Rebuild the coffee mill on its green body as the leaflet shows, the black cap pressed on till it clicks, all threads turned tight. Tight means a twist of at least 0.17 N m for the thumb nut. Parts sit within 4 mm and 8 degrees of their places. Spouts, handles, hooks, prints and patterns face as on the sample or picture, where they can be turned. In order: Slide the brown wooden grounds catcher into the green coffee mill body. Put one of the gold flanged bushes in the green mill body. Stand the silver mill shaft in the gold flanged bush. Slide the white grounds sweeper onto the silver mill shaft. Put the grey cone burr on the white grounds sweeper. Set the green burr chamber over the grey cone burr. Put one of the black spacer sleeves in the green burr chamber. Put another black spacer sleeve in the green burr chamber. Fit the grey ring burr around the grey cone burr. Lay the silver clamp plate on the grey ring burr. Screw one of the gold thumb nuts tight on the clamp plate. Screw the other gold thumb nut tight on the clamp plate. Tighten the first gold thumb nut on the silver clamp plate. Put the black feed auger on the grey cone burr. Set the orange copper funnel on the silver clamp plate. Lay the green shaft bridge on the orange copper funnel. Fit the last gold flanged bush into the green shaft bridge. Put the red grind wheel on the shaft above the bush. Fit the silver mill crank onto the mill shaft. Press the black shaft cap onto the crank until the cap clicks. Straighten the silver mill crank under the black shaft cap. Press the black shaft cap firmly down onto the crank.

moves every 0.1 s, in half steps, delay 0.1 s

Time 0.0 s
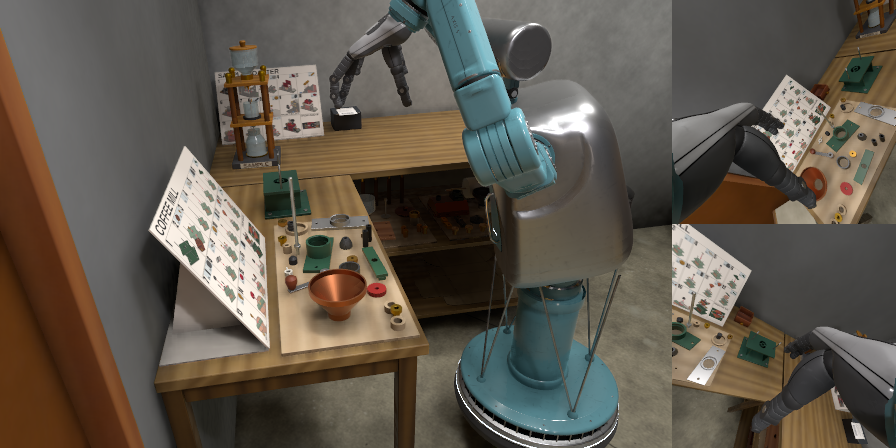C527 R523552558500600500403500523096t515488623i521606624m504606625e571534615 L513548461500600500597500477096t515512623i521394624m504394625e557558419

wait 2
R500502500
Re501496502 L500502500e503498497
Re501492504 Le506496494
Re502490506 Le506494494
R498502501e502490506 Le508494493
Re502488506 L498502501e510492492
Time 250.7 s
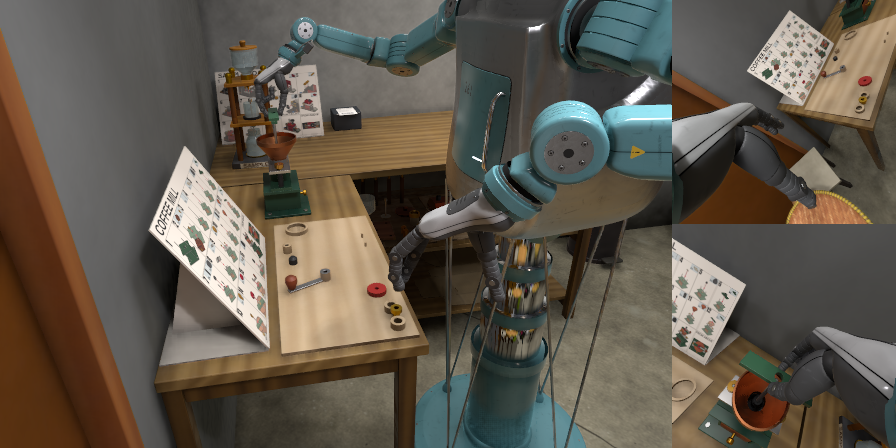C527 R451578570504597476401500484010t515529624i515564625m506544563e542550595 L530587375500600500594500465096t515512623i521394624m504394625e621532345

hold
hold
hold
R500516500
R500534500
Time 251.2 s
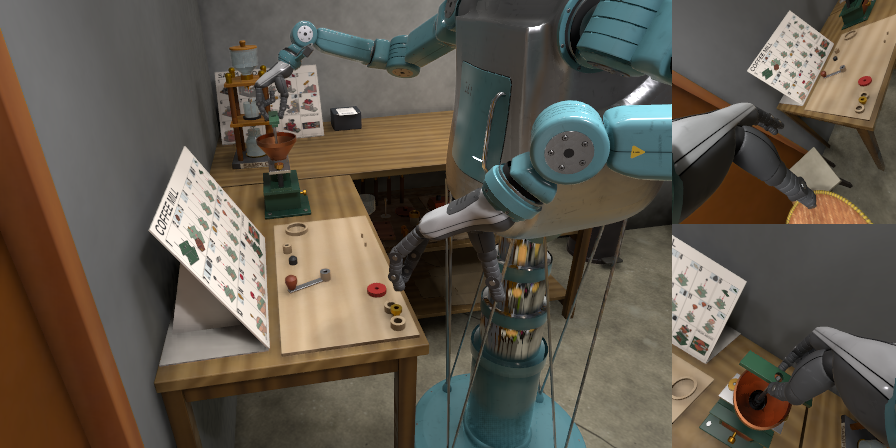C527 R451580570505597475401501484010t515529624i515564625m506544563e542551594 L531587375500600500594500465096t515512623i521394624m504394625e621532345

R502546499
R502548499
R502544499
R500534500
R500520500
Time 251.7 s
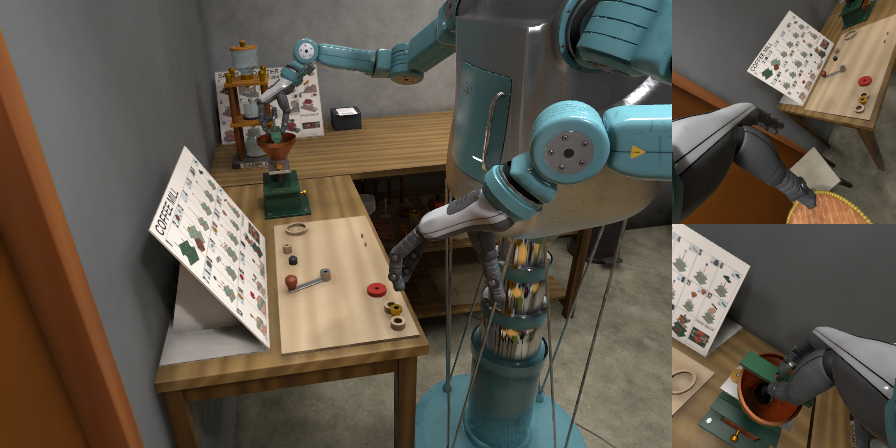C527 R452591570505597475401501484010t515529624i515564625m506544563e544555593 L531587375500600500594500465096t515512623i521394624m504394625e621532345

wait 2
R500500500t501510498i502491498m500501500
R500498500t500503499i500497499
Rt500499500i500501500m500499500
Rt500499500i500501500m500499500
Rt500498500i500502500
Rt500498500i500502500
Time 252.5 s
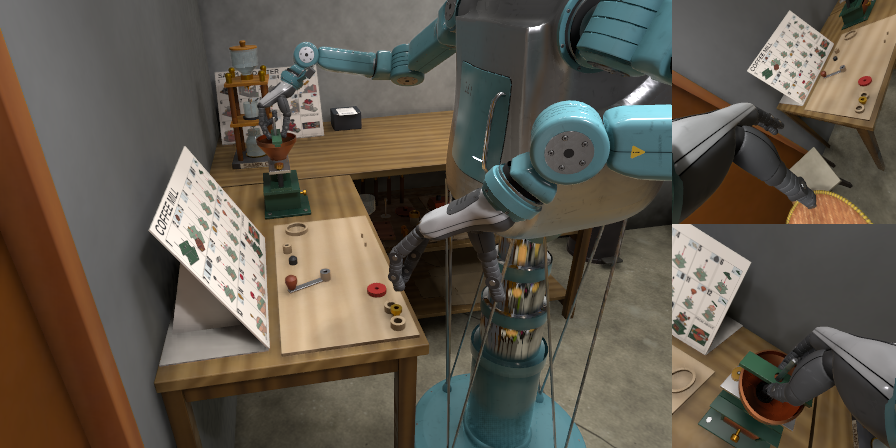C527 R452593570505597476401501484013t515527625i515566625m506544563e544556592 L531587375500600500594500465096t515512623i521394624m504394625e621532345

R500498500t500494500i500506500m500500502
Rt500495500i500505500m500500506
R500492500m500500508
R500482500
R500462500m500500505
R502446495m500500502
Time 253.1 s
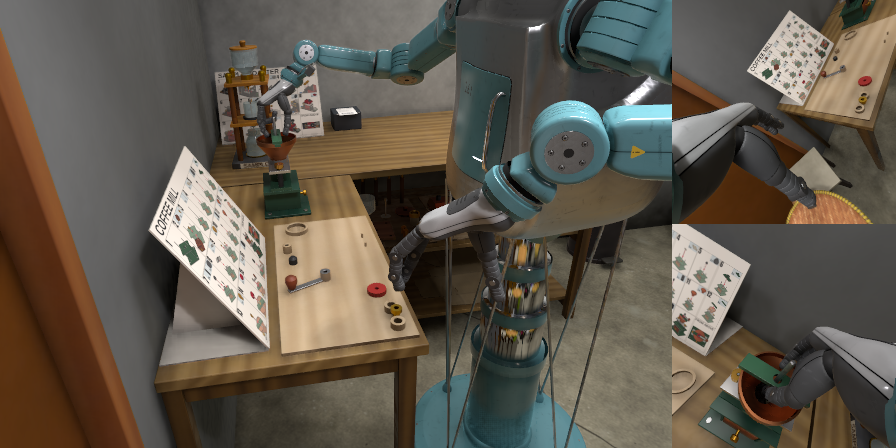C527 R452591570505597476401501484021t515521624i515572625m506543570e544556593 L531587375500600500594500465096t515512623i521394624m504394625e621532345

R514450469500496500500m500500502
R531468440497492499500m500500502
R541498419497490499500
R544524410496490499500
R547538406496490499500
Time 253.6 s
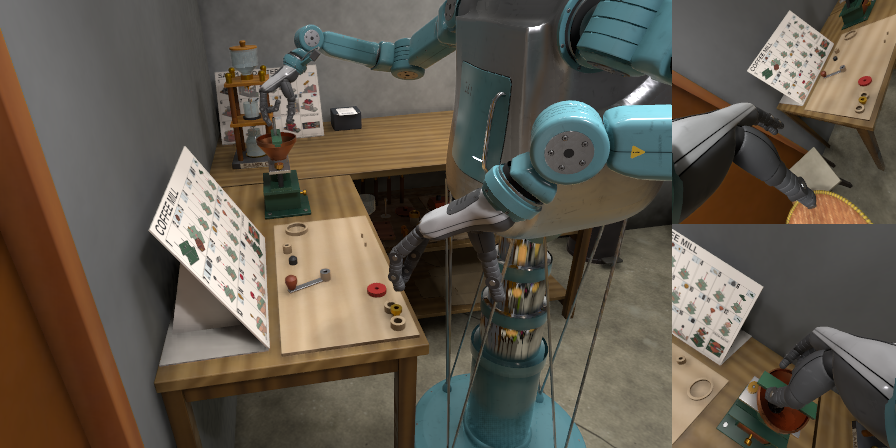C527 R457582559506597475402501480022t515521624i515572625m506543574e545553595 L531587375500600500594500465096t515512623i521394624m504394625e621532345

R547540406496488499500
R547540406495488498500
R547540406495488498500
R545538407496488499500
R545538407497490499500e505546466
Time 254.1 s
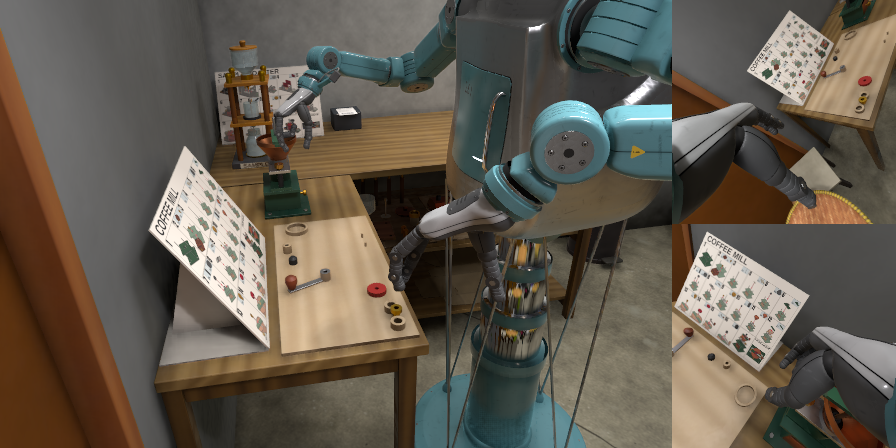C527 R470592534510596472405501470022t515521624i515572625m506543574e549562591 L531587375500600500594500465096t515512623i521394624m504394625e621532345

R547540406497490499500
R547538406496488499500
R545538407496488499500
R545538407495488498500
R545538407497490497500
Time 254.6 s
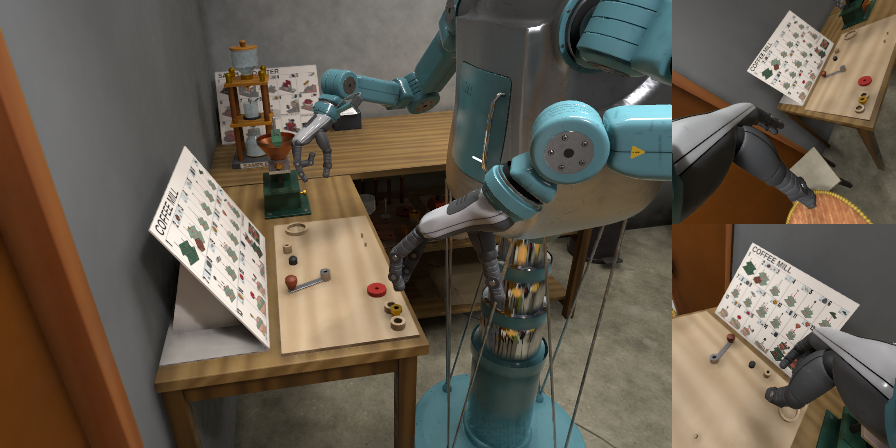C527 R482602509513595471408500460022t515521624i515572625m506543574e550574581 L531587375500600500594500465096t515512623i521394624m504394625e621532345

R547538406497490499500
R547538406496488499500
R545540407496488499500
R545540407497490499500
R545538407497490497500
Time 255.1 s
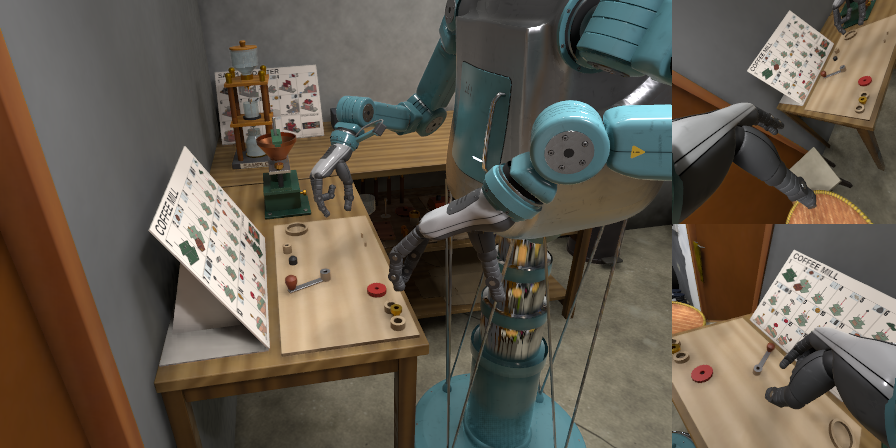C527 R494613484518594469413500451022t515521624i515572625m506543574e552585566 L531587375500600500594500465096t515512623i521394624m504394625e621532345

R545538407497488497500
R546538409497488499500
R548540408497490499500
R547540406495490498500
R547538406495490498500
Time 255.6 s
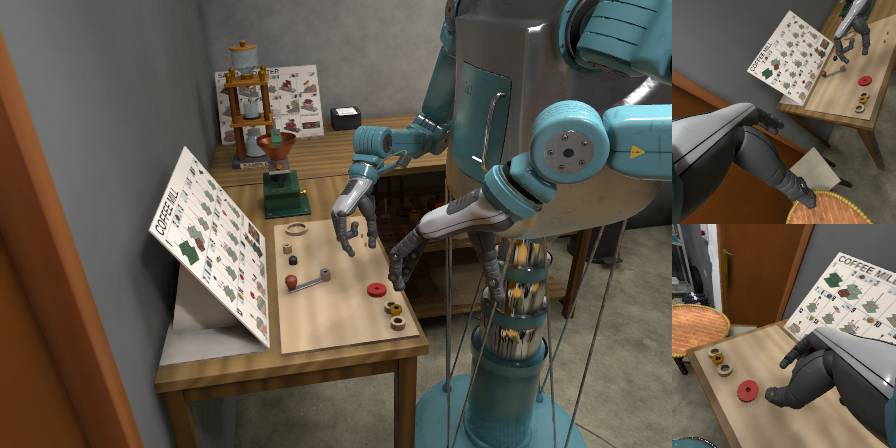C527 R507623459522592469418501443022t515521624i515572625m506543574e555592549 L531587375500600500594500465096t515512623i521394624m504394625e621532345

R544536410497490499500e495506444
R537534425497492499500e488502455
R526530444497494499500
R516518469498496501500
hold
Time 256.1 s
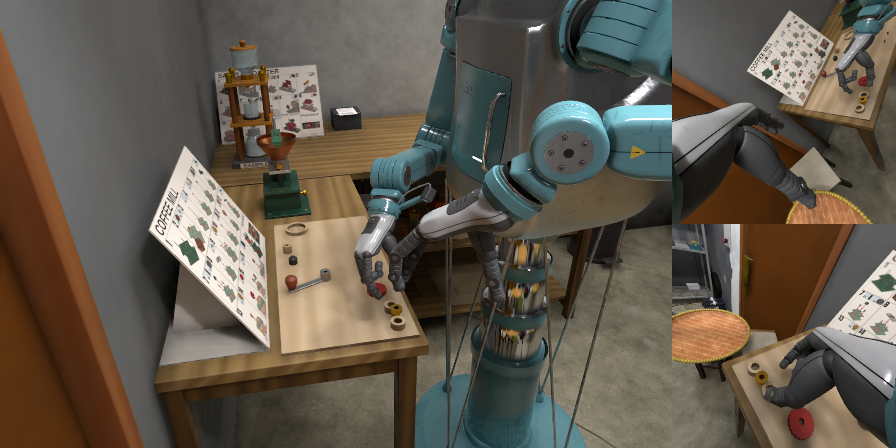C527 R517633438527591469423501436022t515521624i515572625m506543574e555594534 L530587375500600500594500465096t515512623i521394624m504394625e621532345

hold
hold
hold
R507510489
R512520481
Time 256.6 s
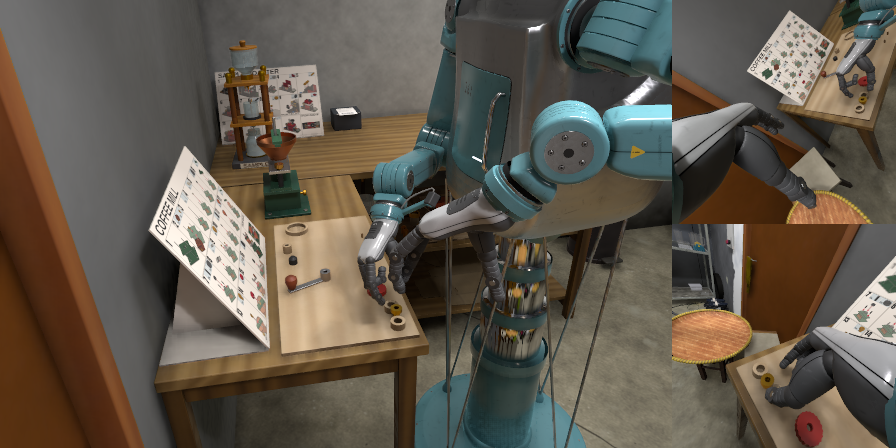C527 R518633437526591469424500436022t515521624i515572625m506543574e555594533 L531587375500600500594500465096t515512623i521394624m504394625e621532345

R511526483
R505526492
R501518497
hold
R500500500
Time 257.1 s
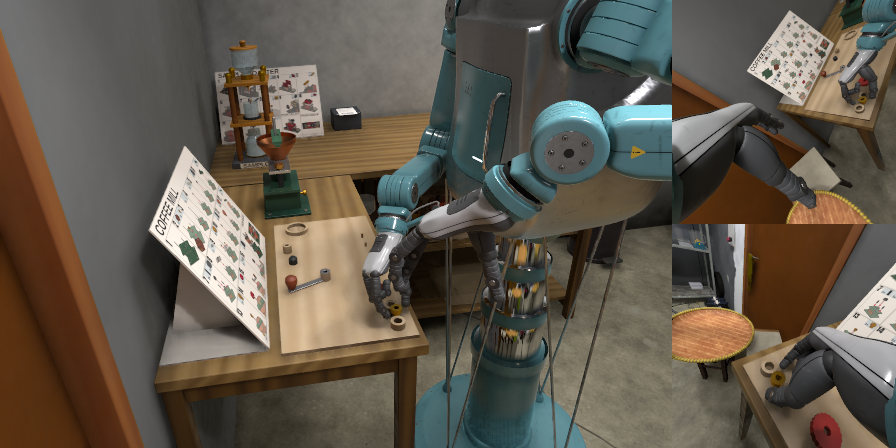C527 R520639434526591469424500435022t515521624i515572625m506543574e557594531 L531587375500600500594500465096t515512623i521394624m504394625e621532345

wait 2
Rt501505500i500496500
hold
Rt500505500i500496500
Rt500505500i500495500
hold
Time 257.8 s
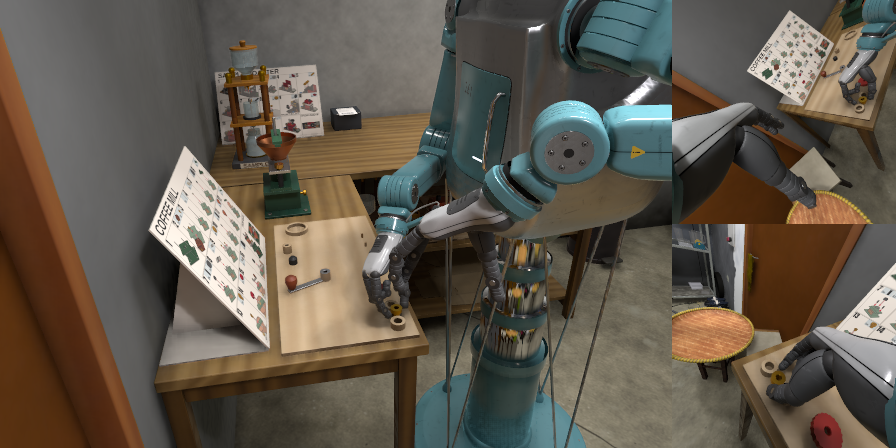C527 R520639434526591469424500436015t515526624i515569625m506543574e557594531 L531587375500600500594500465096t515512623i521394624m504394625e621532345

Rt500504500i500495500
Rt500504500i500495500
Rt500504500i500495500
Rt499500500i500499500
Rt500504499i500496499m500500499
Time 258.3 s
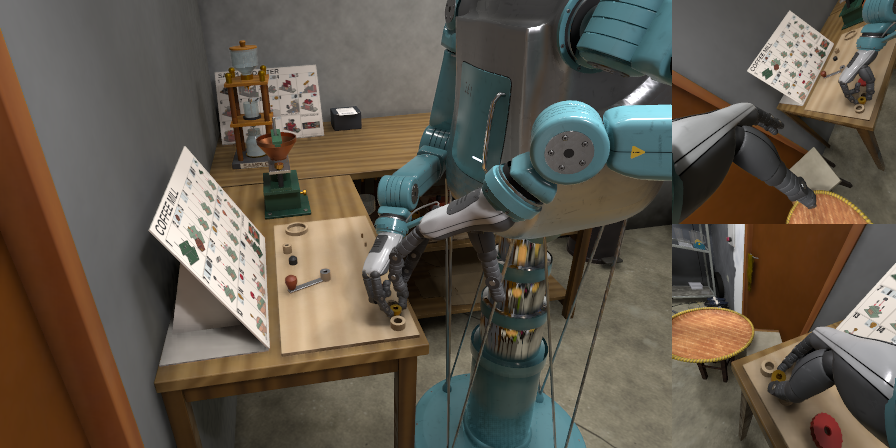C527 R520639434526591469424500436008t515530625i515563626m506543574e557594531 L531587375500600500594500465096t515512623i521394624m504394625e621532345

Rt500508497i501492497m500500497
Rt501510497i501491497
Rt501510497i502490497m500500497
Ri501491498m500500497
Rm500500497
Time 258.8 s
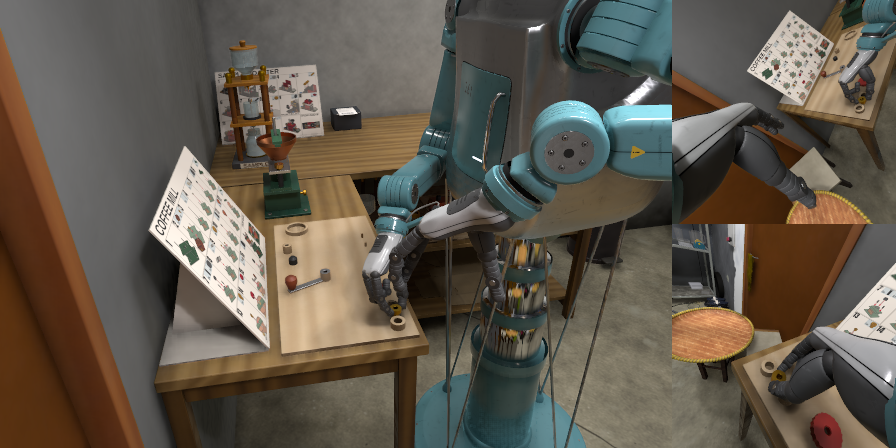C527 R520639434526591469424500436007t515531624i516562625m506543571e557594531 L531587375500600500594500465096t515512623i521394624m504394625e621532345

Rm500500497
hold
R501496502m500500497
R496474508
R489450521500502500500
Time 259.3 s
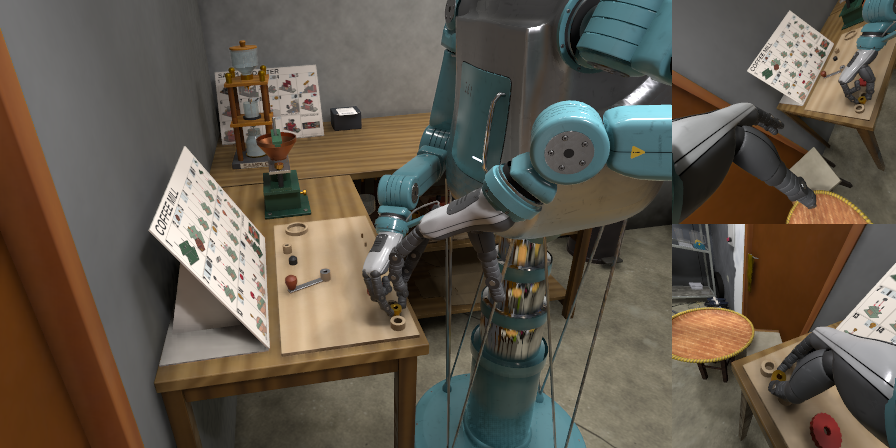C527 R520638434526591469424500436006t515531624i515562626m507544567e557594531 L531587375500600500594500465096t515512623i521394624m504394625e621532345

R475438547500504500500m500500497
R463440573500506500500
R456444588499506498500
R455450593499506498500t500509498m500501499
R453454594502506499500
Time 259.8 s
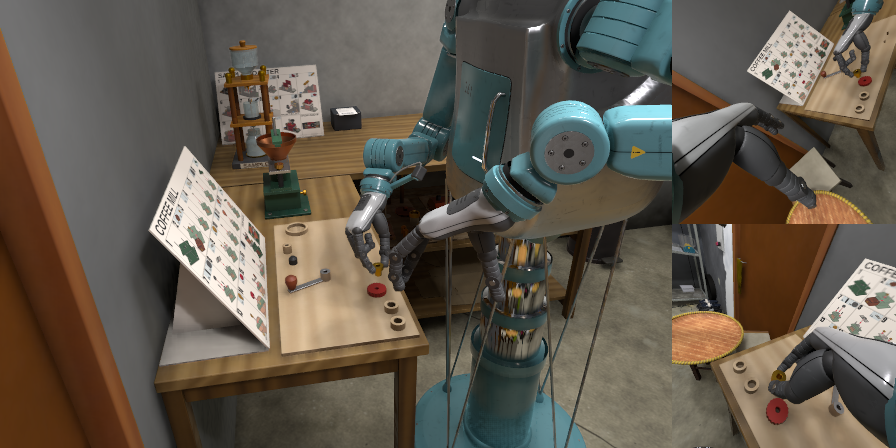C527 R511623450525591467421500439006t515531624i515562626m507544563e554593542 L531587375500600500594500465096t515512623i521394624m504394625e621532345

R453454594502506499500
R453452594500506500500
R452452592500506500500
R452454592500508500500
R453454594500508500500
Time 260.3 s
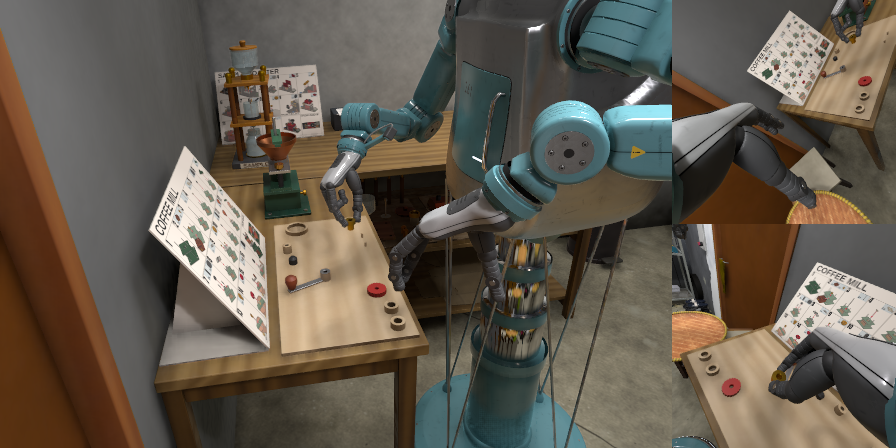C527 R499610475523591466417500444007t515531624i515562626m507545563e549586562 L531587375500600500594500465096t515512623i521394624m504394625e621532345

R453454594500506500500
R453454594500506500500
R453454594502506499500
R453454594502508499500
R452452592500508500500
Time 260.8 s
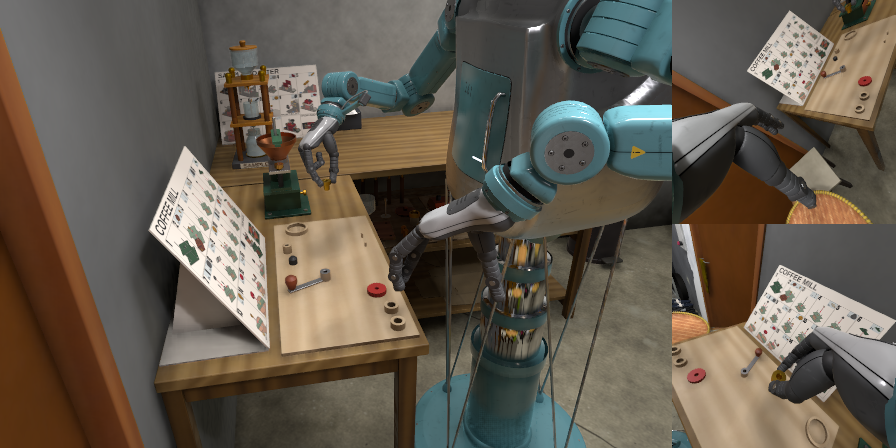C527 R486598500521591465414500449007t515531624i515562626m507545563e546573579 L531587375500600500594500465096t515512623i521394624m504394625e621532345

R453454594500506500500
R453454594500506500500
R453454594500508500500
R453454594500508500500
R453452594500506500500
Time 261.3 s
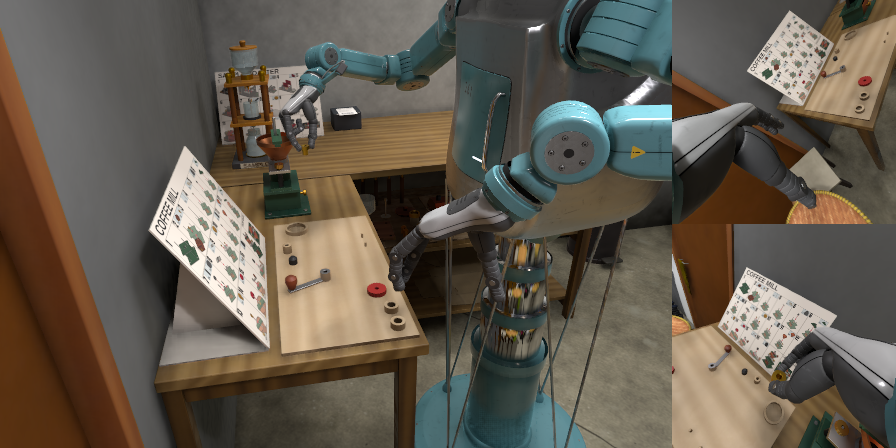C527 R474585525518591463411500455007t515531624i515562626m507545563e546559591 L531587375500600500594500465096t515512623i521394624m504394625e621532345

R453452594500506500500
R453454594502508499500
R453454594503508501500
R452454592501506502500
R453454594500506500500
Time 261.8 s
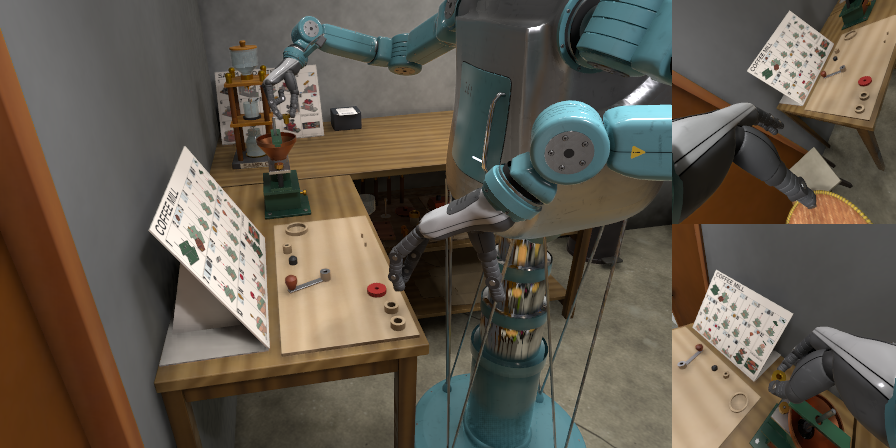C527 R461573550516591462408500461007t515531624i515562626m507545563e543550595 L531587375500600500594500465096t515512623i521394624m504394625e621532345

R454456591502508499500
R462464578502506499500
R471474560500504500500
R483486534
R493496511503502501500
